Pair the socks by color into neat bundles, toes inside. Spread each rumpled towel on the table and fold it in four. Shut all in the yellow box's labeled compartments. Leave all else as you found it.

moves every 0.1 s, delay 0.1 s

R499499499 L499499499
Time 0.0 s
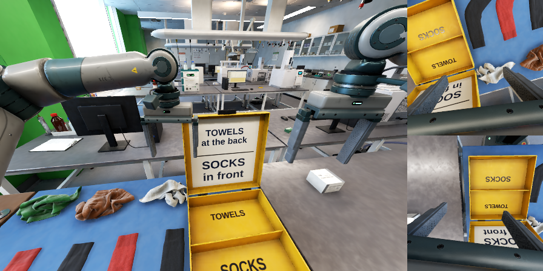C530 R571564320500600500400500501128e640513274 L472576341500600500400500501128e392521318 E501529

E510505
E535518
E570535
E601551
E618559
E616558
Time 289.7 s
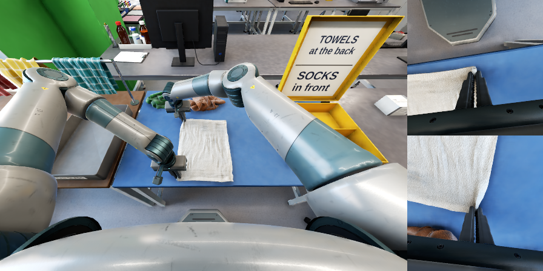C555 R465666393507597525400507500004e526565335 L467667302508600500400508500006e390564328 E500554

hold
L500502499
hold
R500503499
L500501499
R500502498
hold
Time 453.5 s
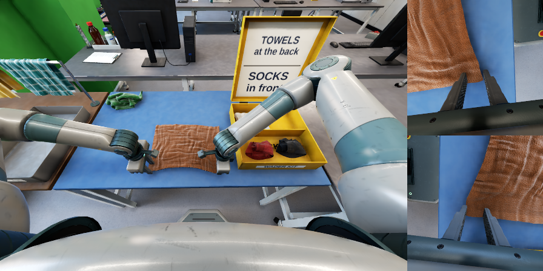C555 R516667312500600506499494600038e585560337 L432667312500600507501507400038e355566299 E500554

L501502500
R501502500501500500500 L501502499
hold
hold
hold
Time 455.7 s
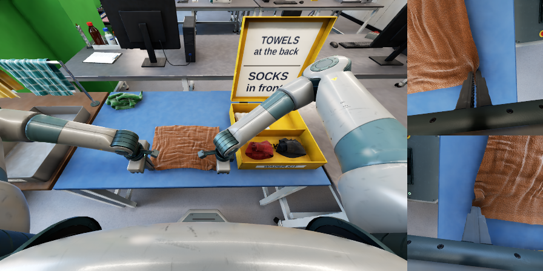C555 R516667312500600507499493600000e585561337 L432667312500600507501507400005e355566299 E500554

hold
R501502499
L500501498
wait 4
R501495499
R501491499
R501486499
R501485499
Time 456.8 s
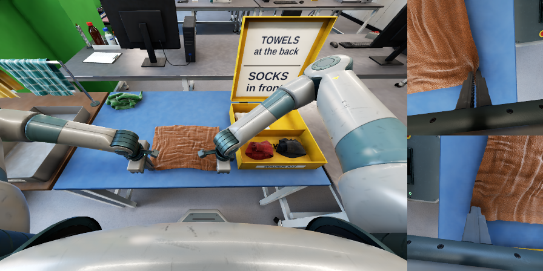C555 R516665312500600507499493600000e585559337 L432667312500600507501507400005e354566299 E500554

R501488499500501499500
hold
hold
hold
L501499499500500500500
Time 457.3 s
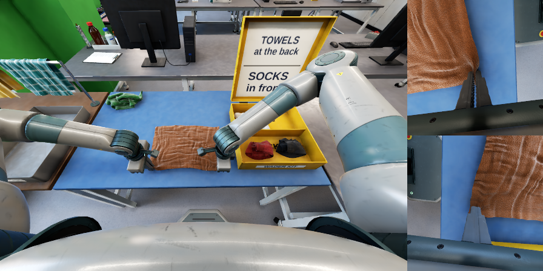C555 R516662312501600507500493600000e585557337 L432667312500600507501507400005e354566299 E500554

hold
hold
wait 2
R501499499500500500540
R500498499500500501540
R500497500500500501540
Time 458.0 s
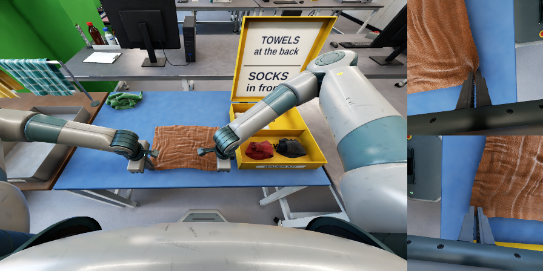C555 R516662312500600507500493600046e585557337 L432667312500600507501507400005e354566299 E500554

R500496500
R500496500500499501500
R500496500
hold
hold
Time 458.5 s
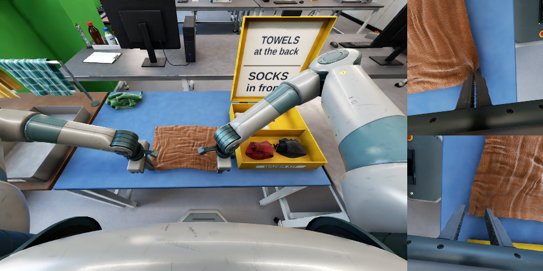C555 R516660313499600507499493600046e586556337 L432667312500600507501507400005e354566299 E500554

hold
R502501504499500500503
R503502509498500500500
R504505512497500500500
R504507511496500500500
R503511507
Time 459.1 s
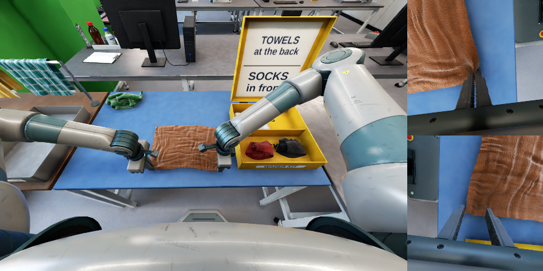C555 R517662315500600504499496600049e588555336 L432667312500600507501507400005e354566299 E500554

R502512503
R502509500
R501504500
hold
hold
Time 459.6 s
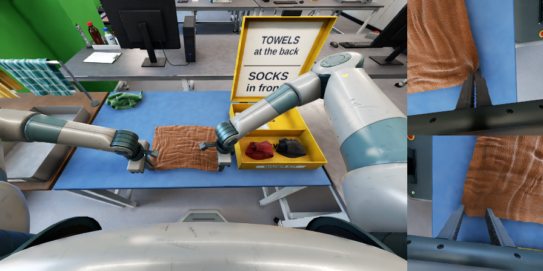C555 R517665317500600502499498600049e589558336 L432667312500600507501507400005e354566299 E500554

hold
R500500499
R501501499
R501502499
R501503499
R501503499
R500503499
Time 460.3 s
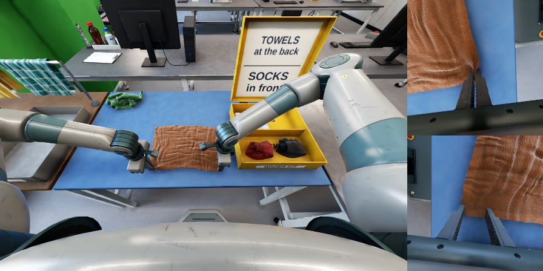C555 R517666317500600502499498600049e589558336 L432667312500600507501507400005e354566299 E500554

R500503499500500499497
hold
R501502499
R501502499
hold
hold
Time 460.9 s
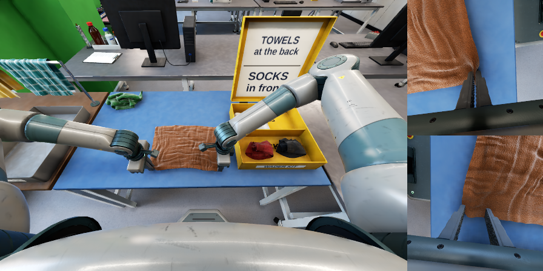C555 R517667317501600502499498600046e588559336 L432667312500600507501507400005e354566299 E500554

R501501499500500501503
hold
hold
R501502499500500500497
hold
hold
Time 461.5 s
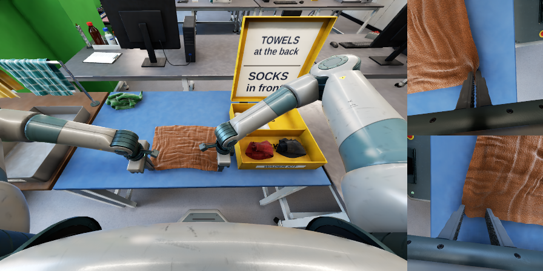C555 R517667317500600502499498600046e589559336 L432667312500600507501507400005e354566299 E500554

hold
hold
R501501499500500500492
hold
R501501500501500500492
R501502500
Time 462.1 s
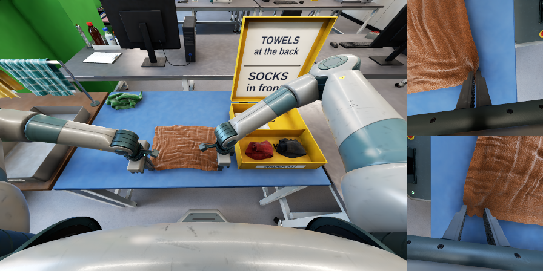C555 R517667317500600501499499600031e589559336 L432667312500600507501507400005e354566299 E500554

R501502499500501500492
hold
R501501499500500500492
hold
R501502499500500500493
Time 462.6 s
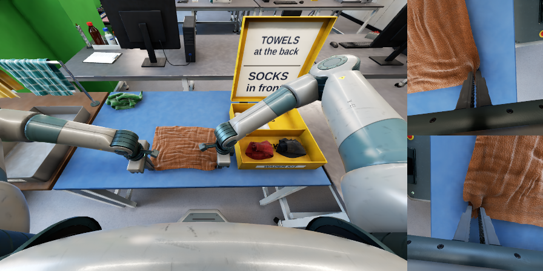C555 R517667317500600502499498600016e589559336 L432667312500600507501507400005e354566299 E500554

hold
R502502500500500500496
hold
hold
hold
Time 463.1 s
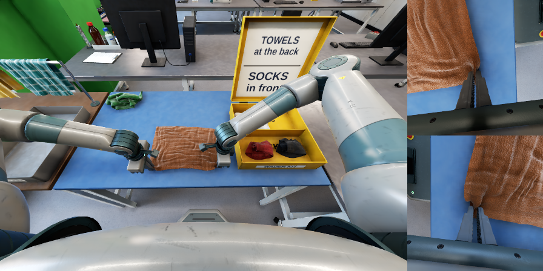C555 R517667317500600502499498600009e589559336 L432667312501600507501507400005e355566299 E500554

R501502499500501500497
R501502499500501500497
R501502499500500500497
hold
R502501499500500500497
hold
R502502499500500500497
R501502499500500500497
R501502499500500500497
R501502499500500500497
R501502499500500500497
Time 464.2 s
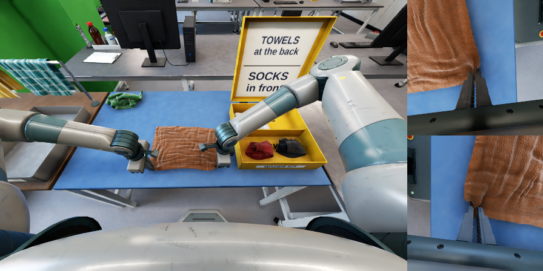C555 R517667317500600502499498600009e589559336 L432667312500600507501507400005e354566299 E500554

R501502499500500500497
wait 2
R501496501 L500494501499500500500
R501491502 L500488504
R501486504501501499497 L500483507498500501500
R501484505501501499497 L500481508497500501500
R501483506500501500497 L500481509497500501500
R501483508499500500497 L500481510497500500500
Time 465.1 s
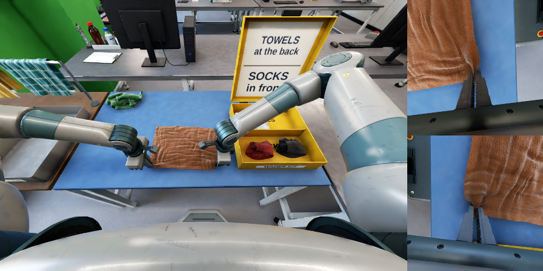C555 R517663318501600503499497600008e589555336 L431662314500600505501505400005e354561299 E500554

R501482509498500500500 L500481512497500500500
R500481511497500500500 L500480515496500500500
R500481514496500500500e504482498 L500479518496500500500
R500481517496500500500e504482498 L500479521495500500500e507481508
R501482519495500500497e503483498 L500480523495500500500
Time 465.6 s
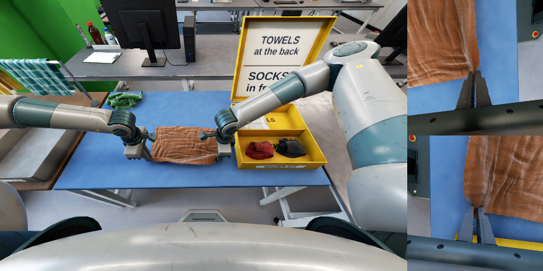C555 R517655323501600499499501600008e591548335 L431654321500600499501499400005e355555300 E500554

R501483521495500500500 L500482526495500501500
R501485522495500500497 L499484528495500501500
R500487524495500500500 L499485530495500500500
R500488525494500500497 L499486532495500500500
R500489527494500500500 L499488534494500500500
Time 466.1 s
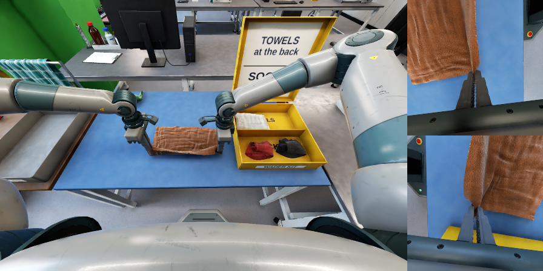C555 R517650333501600492499508600007e592544334 L430648332500600492501492400004e359550305 E500554

R500491527494500501500 L499491535494500500500
R501494528495500501500 L500494536494500500500
R501498527495500500500 L499497535495500500500
R501501527495500500500 L499501534495500501500
R500505525494500500500 L499505532495500501500
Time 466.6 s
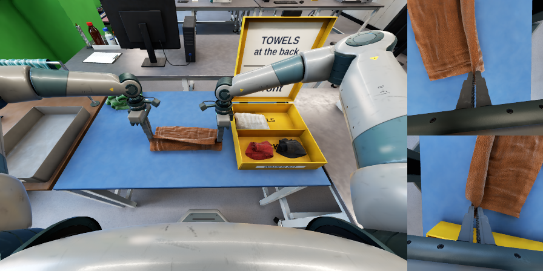C555 R516647345500599483499517599007e591546335 L430645347500599483501483401004e366550311 E500554

R500507525495500500500 L499507532495500500500e524507520
R500509523495500500500 L500509530495500500500e524508519
R500509522496500500500 L500510527496500500500e525508519
R501509519495500500500 L500510524496500500500e524511518
R501510517496500500500 L499510522496500500500
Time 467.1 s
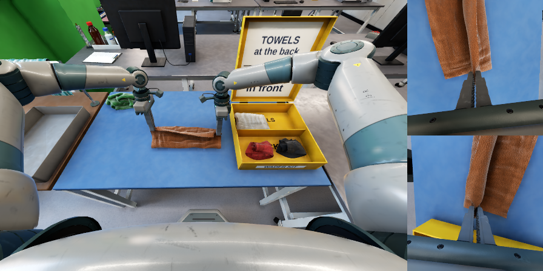C555 R516650355501597475499525597006e586552336 L429648360500597475501475403004e375553319 E500554

R501510515496500500500 L499510519496500500500
R500511513496500500500 L499512517496500501500
R500512512496501500500 L500513515496500501500
R500512511496500500500 L500513514496500501500
R501513509496500500500 L500513512497500500500
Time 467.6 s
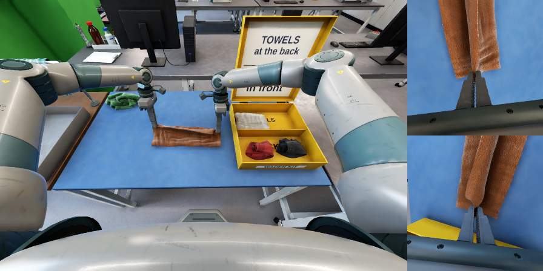C555 R516655361500595469499531595006e580558337 L428653368500595469501469405004e384558324 E500554

R501512508497500500500 L500512511497500500500
R501508505 L500509507
hold
hold
hold
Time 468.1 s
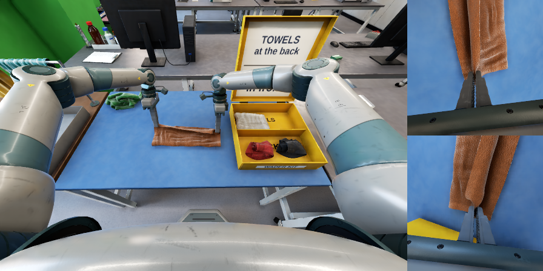C555 R516659364500594466499534594006e578562338 L428658372500594466501466406004e388562326 E500554

hold
hold
R501499499499500500500
hold
hold
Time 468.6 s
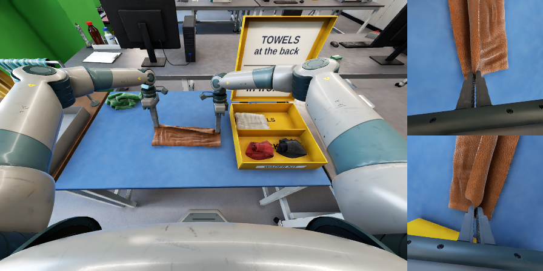C555 R516659364500594466500534594006e577562338 L428658372500594466501466406004e388562326 E500554

hold
R500493495501500500500 L501494496
R500486491502500500500e504487500 L501490493501500500500
R500479487503500500500 L501485490502500500500
R501476482503500500500 L501482488503500500500
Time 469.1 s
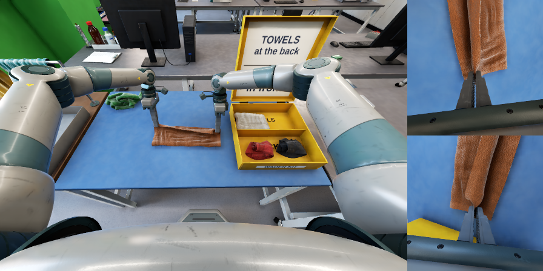C555 R516657363500594467500533594006e579558337 L428656371500594467501467406004e386560325 E500554

R501475478503500500500 L501481485504500500500
R501474475503500500500 L501480483504500500500
R500474473504500500500 L501479481504500500500
R500475470504500500500 L501479480504500500500
R500478470505500500500 L502481480504500500500
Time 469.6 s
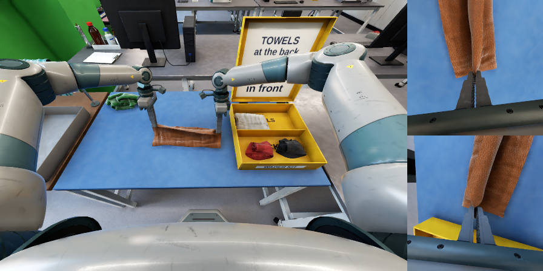C555 R516647354501596472499528596006e587549336 L429649365500596473501473404004e378554320 E500554

R500482471504500500500 L502483481504500500500
R500486474504500500500 L502486483504500500500
R500490478 L502489486503500500500
R501493485502500500500 L501493490
R501497491
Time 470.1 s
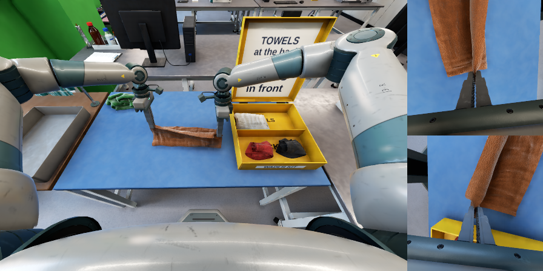C555 R516640343501598478499522598006e591543334 L429643359500598478501478402004e372550316 E500554

hold
hold
R501499499 L501499499501500500500
hold
hold
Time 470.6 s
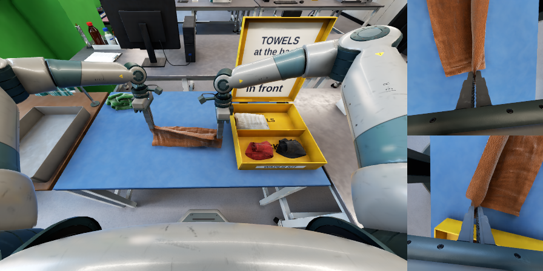C555 R516640342501598479499521598006e592543334 L429643358500598478501478402004e371549316 E500554

hold
hold
R501503504499500500500 L500502503499500500500
R501507509498500500500 L500505507498500500500
R501511514497500500500 L500509510497500500500
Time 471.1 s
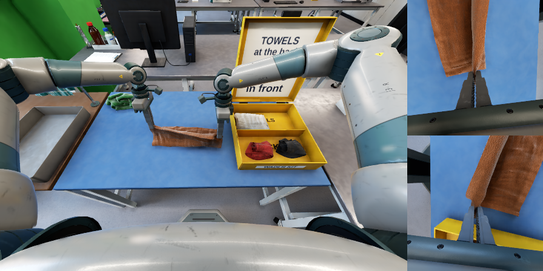C555 R516641343501597478499522597006e591544335 L429644359500597478501478403004e372550317 E500554

R501514517496500500500 L500512512496501500500
R501517519495500501500 L499516513495500500500
R500520520495500501500 L499518514494500500500
R501523520494500501500 L499520514494500501500
R501525519493500500500 L500522512494500501500
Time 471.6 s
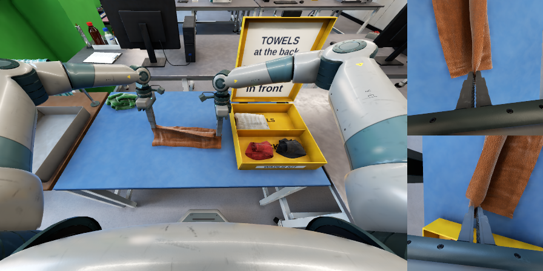C555 R516649351500595470499530595006e587552336 L429650365501595470501470405004e379556322 E500554

R501526518493500500500 L500523511495500501500
R501527515493500500500 L500523509495500500500
R501525513494500500500 L500521508495500500500
R501523511494500500500 L500519506496500500500
R501521509495500500500 L501517504496500500500
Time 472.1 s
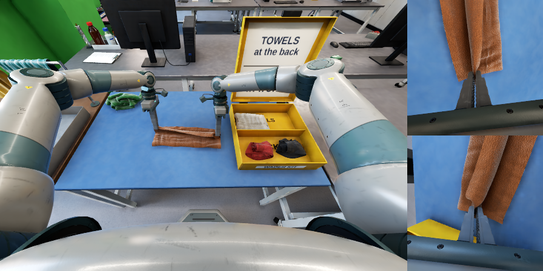C555 R516659358500592460499540592006e579564337 L429660369500593463501463407004e388564326 E500554

R501518507496500500500 L500515502497500500500
R501512504497500500500 L501510501
hold
hold
hold
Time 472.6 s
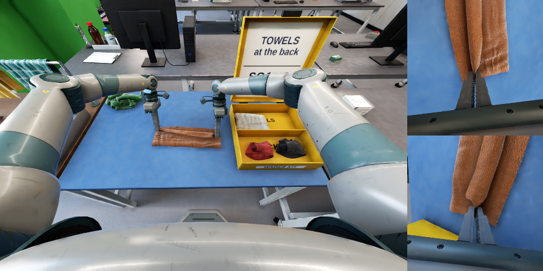C555 R516665360500590456499544590006e574569338 L428664370500592460501460408004e391568327 E500554

hold
hold
hold
R500499499500500500516 L500500498499500500516
hold
hold
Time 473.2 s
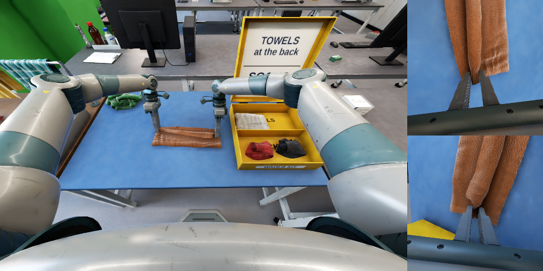C555 R516665360500590456499544590022e574569338 L428665370501591459501459409020e392568327 E500554

hold
R501499498 L501498499
hold
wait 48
R500499503501500500500 L501499501501500500500
R500498508503500500500 L500498504502500500500
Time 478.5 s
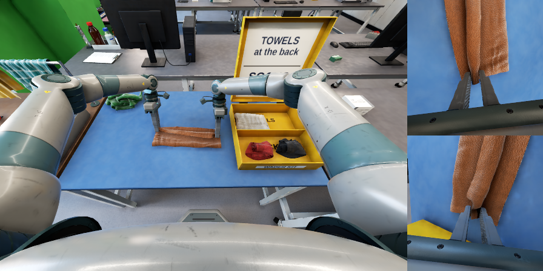C555 R516665360500590456499544590022e574569338 L428664370501591459501459409020e392568328 E500554

R500498513504500500500 L500498506503500500500
R500497515505500500500 L500498507504500500500
R500498516506500500500 L501498508504500500500
R500498518507500500500 L501498510504500501500
R500498521507500500500 L500498512505500501500
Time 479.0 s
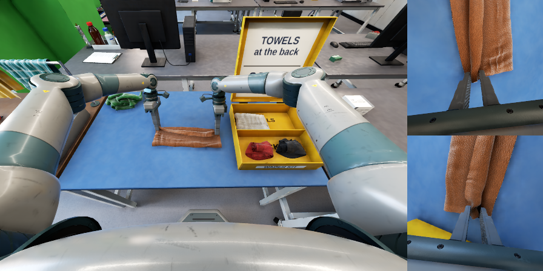C555 R516664367500593463499537593022e573568338 L428664373500593464501464407020e392567328 E500554

R500499524507500500500 L500499514506500500500
R500499527507500500500 L499499516507500500500
R500500527508500500500 L499499517507500500500
R501499524508500500500 L499499516507500500500
R501498519508500500500 L500498514508500500500
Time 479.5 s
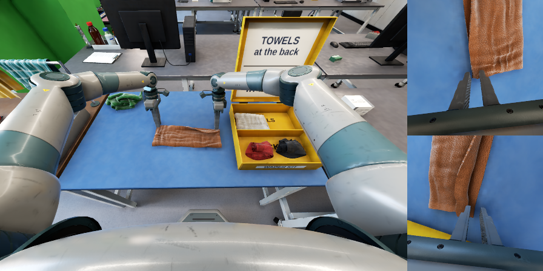C555 R515664378500596472499528596022e570567338 L428664380500596472501472404020e392567328 E500554

R501495514507500500500 L500494510508500500500
R500490510507500500500 L500489507507500500500
R501486507507500500500 L499485505506500500500
R501483505506500500500 L499483503506500500500
R501482503505500500500 L499482503505500500500
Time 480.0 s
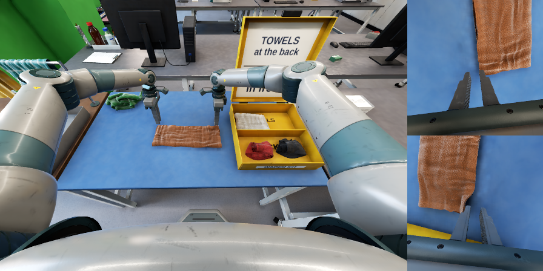C555 R515660383500598482499518598022e572563338 L427661384500598482501482402020e388563326 E500554

R501482502504500500500 L500482501505500500500
R500487501503500500500 L500487500
hold
hold
R501499499
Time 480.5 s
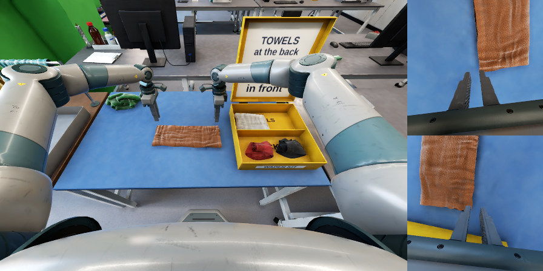C555 R515656384500599486499514599022e574559339 L427656385500599486501486401020e385560325 E500554

hold
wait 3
R501498498
L500499498
hold
hold
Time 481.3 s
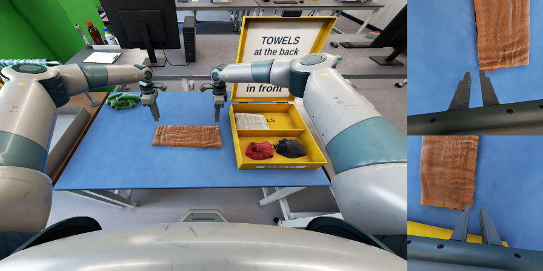C555 R515656384500599486499514599022e574559338 L427656385500599486501486401020e385560325 E500554

hold
hold
R501497497501496501530 L499497499500502500500
R501495496501493501500 L498495499501503500500
R502494494502490502500 L496494498501505500500
R501493493502489502500 L496493498501505500500
